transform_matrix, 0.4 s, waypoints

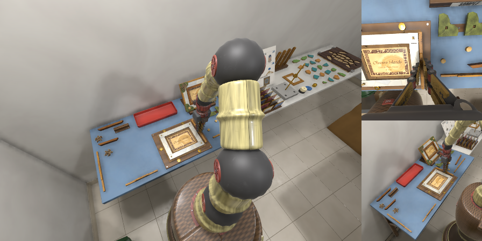R 431 -222 69, 0 1 -100, -9 -100 -1, 8. Base. Camera 39 151 899, 50 -30 -81, -52 -86 0
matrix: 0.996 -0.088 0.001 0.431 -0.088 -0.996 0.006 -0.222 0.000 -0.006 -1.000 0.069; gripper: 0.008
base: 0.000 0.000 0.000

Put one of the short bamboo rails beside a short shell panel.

matrix: 0.996 -0.087 0.000 0.432 -0.087 -0.996 0.006 -0.221 0.000 -0.006 -1.000 0.061; gripper: 0.000
